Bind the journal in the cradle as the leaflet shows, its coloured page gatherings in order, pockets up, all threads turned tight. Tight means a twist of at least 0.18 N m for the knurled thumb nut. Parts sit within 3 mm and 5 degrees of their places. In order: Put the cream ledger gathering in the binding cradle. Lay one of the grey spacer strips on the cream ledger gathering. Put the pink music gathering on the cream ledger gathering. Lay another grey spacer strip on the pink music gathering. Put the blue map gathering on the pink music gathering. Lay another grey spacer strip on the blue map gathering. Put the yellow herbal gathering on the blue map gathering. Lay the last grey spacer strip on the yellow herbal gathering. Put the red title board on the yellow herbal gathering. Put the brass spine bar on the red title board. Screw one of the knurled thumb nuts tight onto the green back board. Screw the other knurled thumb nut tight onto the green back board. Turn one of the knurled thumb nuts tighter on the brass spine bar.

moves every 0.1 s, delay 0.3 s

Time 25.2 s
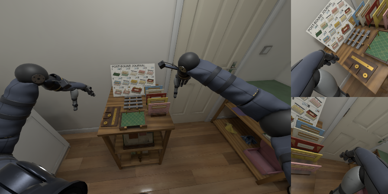C539 R548579368500600500532500595096t515488623i521606624m504606625r487607622l472604602e597553290 L423583349500600500468500405096t515512623i521394624m504394625r487393622l472396602e380587278

hold
R500497500 L500497500
R500490500e500491500 L500490500e500491500
R500484500e500483500 L500484500e500484499
R500483499e501482500 L500483499e500482499
R501488499e501488500 L501488499e500488499
L501494500
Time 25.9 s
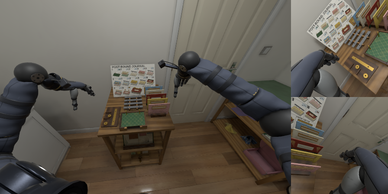C539 R548578368500600500532500595096t515488623i521606624m504606625r487607622l472604602e596554290 L423583349500600500468500405096t515512623i521394624m504394625r487393622l472396602e380588278

R500500500
hold
hold
hold
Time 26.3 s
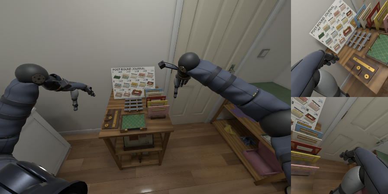C539 R548579368500600500532500595096t515488623i521606624m504606625r487607622l472604602e597553290 L423583349500600500468500405096t515512623i521394624m504394625r487393622l472396602e380587278

B500500501
B500500508
B500500519
B500500531
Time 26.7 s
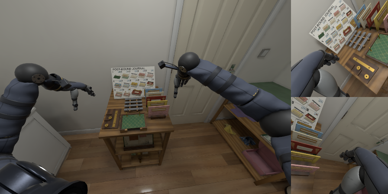C539 R548579368500600500532500595096t515488623i521606624m504606625r487607622l472604602e597553290 L423583349500600500468500405096t515512623i521394624m504394625r487393622l472396602e380587278

R497499500 L497500499 B500500541
B500500551
B500500559
R499500500 L499500499 B500500566
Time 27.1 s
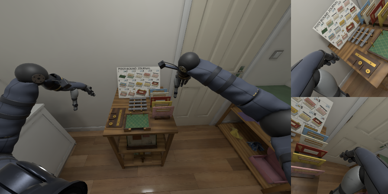C539 R548579368500600500532500595096t515488623i521606624m504606625r487607622l472604602e597553289 L423583349500600500468500405096t515512623i521394624m504394625r487393622l472396602e380587280

B500500571
B500500575
B500500576
B500500577
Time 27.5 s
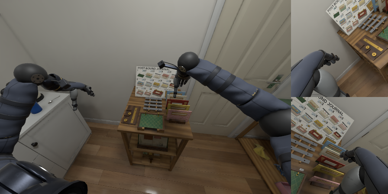C539 R547579368500600500532500595096t515488623i521606624m504606625r487607622l472604602e598553288 L422583349500600500468500405096t515512623i521394624m504394625r487393622l472396602e381587281

B500500575
B500500572
B500500566
B500500560
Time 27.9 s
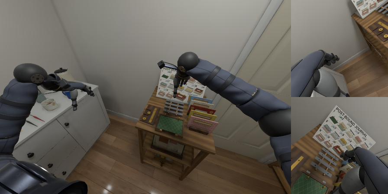C539 R547579368500600500532500595096t515488623i521606624m504606625r487607622l472604602e598553287 L422583349500600500468500405096t515512623i521394624m504394625r487393622l472396602e382587281

B500500552
B500500542
L502500500 B500500531
R502500499 B500500520
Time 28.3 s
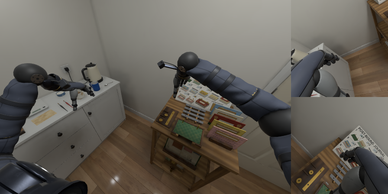C539 R547579368500600500532500595096t515488623i521606624m504606625r487607622l472604602e598553288 L422583349500600500468500405096t515512623i521394624m504394625r487393622l472396602e381587280

R503500499 B500500510
L502499500 B507500502
R502500500 B520500499
B535500499
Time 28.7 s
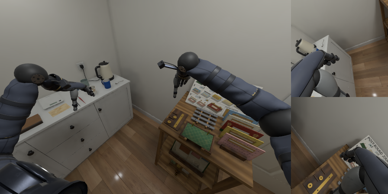C539 R548579368500600500532500595096t515488623i521606624m504606625r487607622l472604602e597553290 L423583349500600500468500405096t515512623i521394624m504394625r487393622l472396602e380587278

B547500500
B553500500
B552500500
L500499499 B545500500
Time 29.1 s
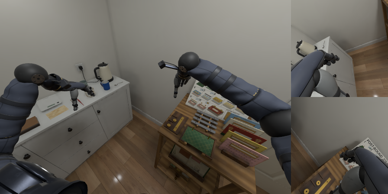C539 R548578368500600501532499595096t515488623i521606624m504606625r487607622l472604602e596553289 L423583349500600501468501405096t515512623i521394624m504394625r487393622l472396602e379587277

B534500500
B519500500
B505500498
B499500489
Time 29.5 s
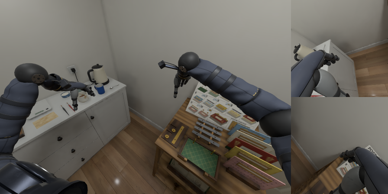C540 R548579368500600499532501595096t515488623i521606624m504606625r487607622l472604602e596553287 L423583349500600500468499405096t515512623i521394624m504394625r487393622l472396602e379587275

B499500476
B500500464
L504501503 B500500453
R504502502 B500500444
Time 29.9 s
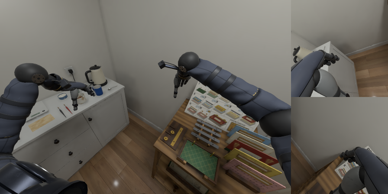C539 R548579368500600500532500595096t515488623i521606624m504606625r487607622l472604602e596553292 L423583349500600500468500405096t515512623i521394624m504394625r487393622l472396602e380587277

L502499500 B500500436
B500500431
B500500427
R501500500 B500500425
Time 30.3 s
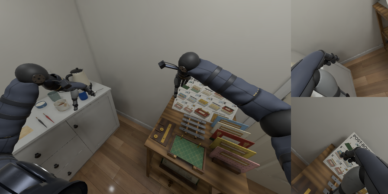C540 R548579368500600500532500595096t515488623i521606624m504606625r487607622l472604602e595553292 L423583349500600500468500405096t515512623i521394624m504394625r487393622l472396602e378587274

B500500425
B500500427
B500500431
B500500437
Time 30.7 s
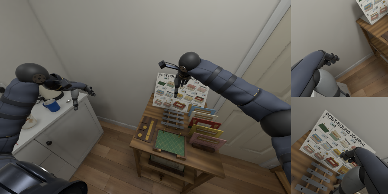C539 R548579368500600500532500595096t515488623i521606624m504606625r487607622l472604602e595553293 L423583349500600500468500405096t515512623i521394624m504394625r487393622l472396602e378587274

B500500445
B500500455
R498500500 B500500466
L498500499 B500500477
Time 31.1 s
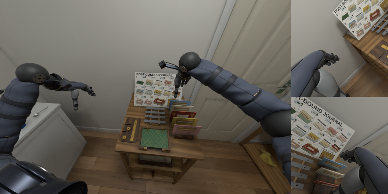C539 R548579368500600500532500595096t515488623i521606624m504606625r487607622l472604602e595553292 L423583349500600500468500405096t515512623i521394624m504394625r487393622l472396602e378587276

B500500489
R498499500 L498500499
hold
R499500500
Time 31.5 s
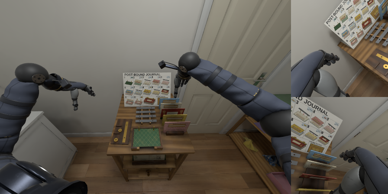C539 R548579368500600500532500595096t515488623i521606624m504606625r487607622l472604602e596553291 L423583349500600500468500405096t515512623i521394624m504394625r487393622l472396602e379587277

hold
hold
hold
L501500500
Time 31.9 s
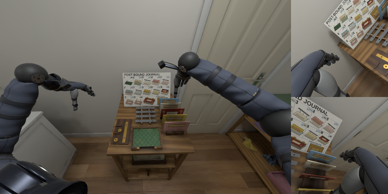C539 R548579368500600500532500595096t515488623i521606624m504606625r487607622l472604602e597553290 L423583349500600500468500405096t515512623i521394624m504394625r487393622l472396602e380587278

L502501501
L506503502499499500500e502501504
L510505503498497499500e504502508
L514506505498496499500e504501510
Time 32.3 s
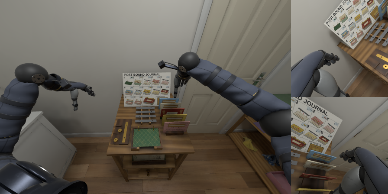C539 R548579368500600500532500595096t515488623i521606624m504606625r487607622l472604602e597553290 L423583349500600500468500405096t515512623i521394624m504394625r487393622l472396602e380587278

L517508506498496499500e505501511
L520509506498496499500e506501513
L523509506498495499500e507501515
L525509506498494499500e507499516
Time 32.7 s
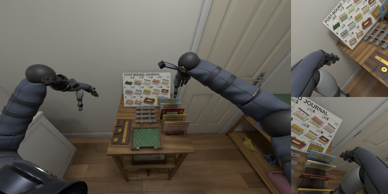C539 R548579368500600500532500595096t515488623i521606624m504606625r487607622l472604602e596553290 L428585351501600497472498404096t515512623i521394624m504394625r487393622l472396602e381587281

L525509506499494500500e508498517
L525508505499494500500e508498517
L526508505500493500500e508496517
L525507505501493500500e508495517
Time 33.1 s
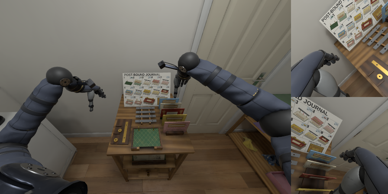C539 R548579368500600500532500595096t515488623i521606624m504606625r487607622l472604602e597553290 L438590354502600494480495402096t515512623i521394624m504394625r487393622l472396602e384587287

L523506504501494501500e507494516
L520506503502494501500e506493514
L518505502502494501500e504493512
L515504502502495501500e504493511
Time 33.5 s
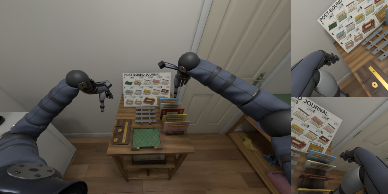C539 R548579368500600500532500595096t515488623i521606624m504606625r487607622l472604602e597553290 L449593356502600494490495401096t515512623i521394624m504394625r487393622l472396602e387585295

L512503502502496501500e504494509
L510503501502497500500e504495507
L508502500502497500500e502496505
L505501500e502496504
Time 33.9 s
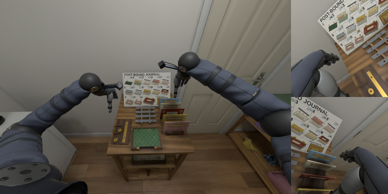C539 R548579368500600500532500595096t515488623i521606624m504606625r487607622l472604602e596553290 L456595357500600497499497400096t515512623i521394624m504394625r487393622l472396602e390582301

L502500500501499500500e501498502
Le500499500
L500500500
hold
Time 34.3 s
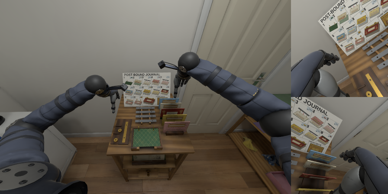C539 R548579368500600500532500595096t515488623i521606624m504606625r487607622l472604602e596553290 L459596358500600500502500400096t515512623i521394624m504394625r487393622l472396602e391580304

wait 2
R499500500500500501500
R496502500500500503500
R491504500500500506500e500501500
R486505500500500510500e503501498
